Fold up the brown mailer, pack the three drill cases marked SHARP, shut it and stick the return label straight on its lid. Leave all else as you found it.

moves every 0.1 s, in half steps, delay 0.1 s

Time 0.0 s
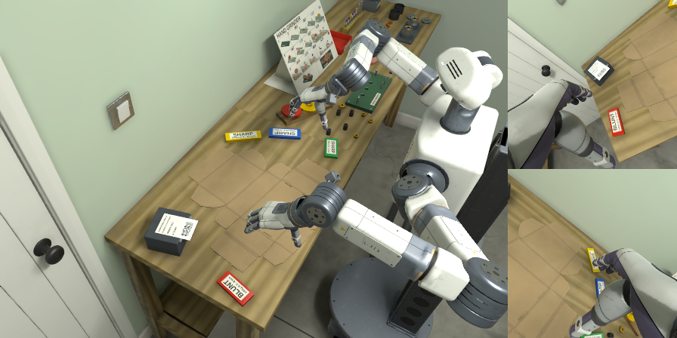C547 R546708501500600500413500550096t515488623i521606624m504606625r487607622l472604602e601672565 L517709394500600500587500450096t515512623i521394624m504394625r487393622l472396602e606672338

hold
B500503500
B500512501
B500525502
B500537502
B500547503
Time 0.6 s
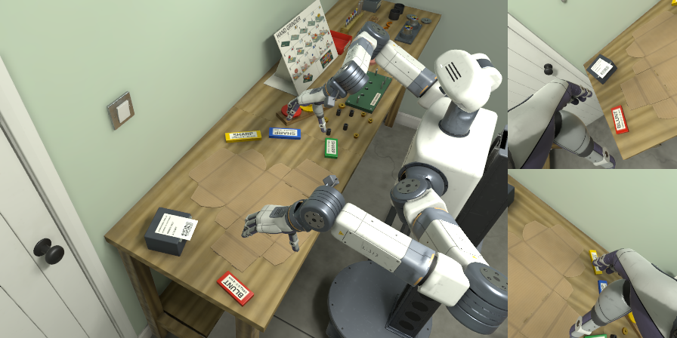C547 R543708496500600499413500550096t515488623i521606624m504606625r487607622l472604602e598672560 L514708389500600499587500450096t515512623i521394624m504394625r487393622l472396602e604672333

B500555504
B500562504
B501564504
B501564504
B500563504
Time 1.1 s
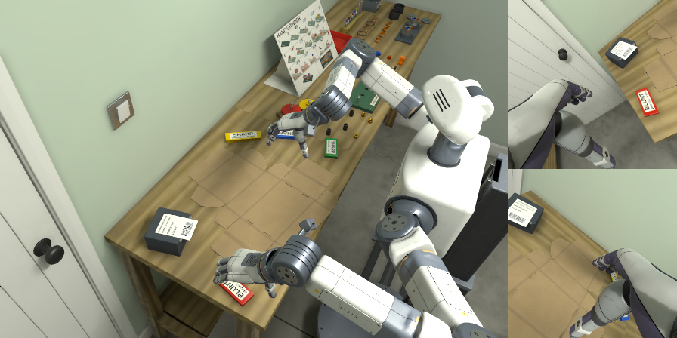C547 R526708466500600500412500548096t515488623i521606624m504606625r487607622l472604602e581672533 L499708358500600500588500452096t515512623i521394624m504394625r487393622l472396602e590672307

B501558504
B502552503
B501543503
B500533502
B500521501
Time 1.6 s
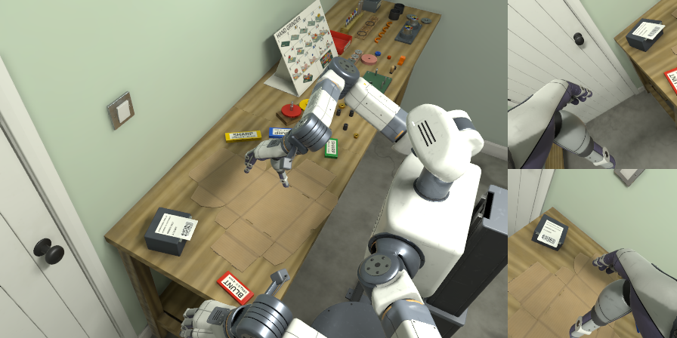C547 R511708439500600500412500547096t515488623i521606624m504606625r487607622l472604602e565672507 L485709331500600500588500453096t515512623i521394624m504394625r487393622l472396602e577672280

B501509501
hold
hold
hold
hold
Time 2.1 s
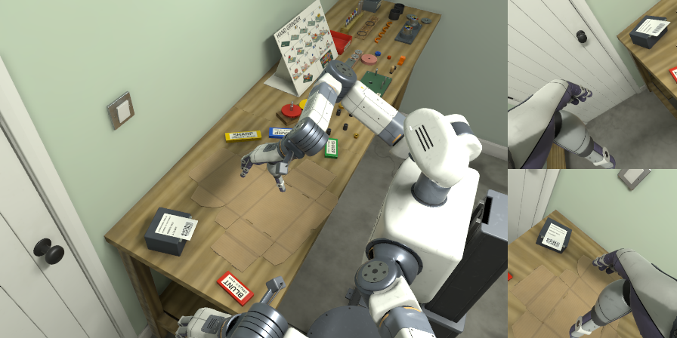C547 R510708437500600500412500547096t515488623i521606624m504606625r487607622l472604602e562672502 L484708329500600500588500453096t515512623i521394624m504394625r487393622l472396602e575672275

hold
hold
hold
hold
hold
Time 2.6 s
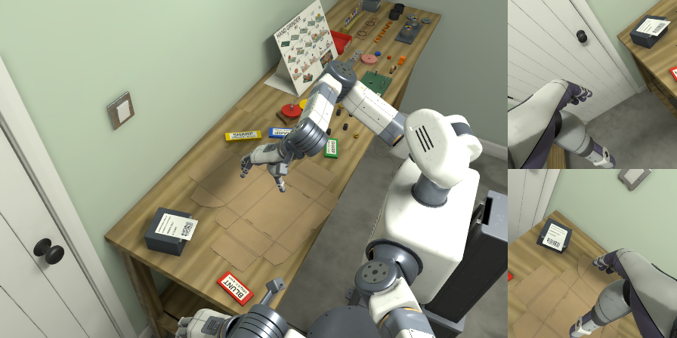C547 R509708436500600500412500547096t515488623i521606624m504606625r487607622l472604602e562672502 L484709328500600500588500453096t515512623i521394624m504394625r487393622l472396602e575672275

hold
hold
R500496500 L500494500
R500484500e500484500 L500484500e500484500
R500472500e500470500 L500472500e500470500
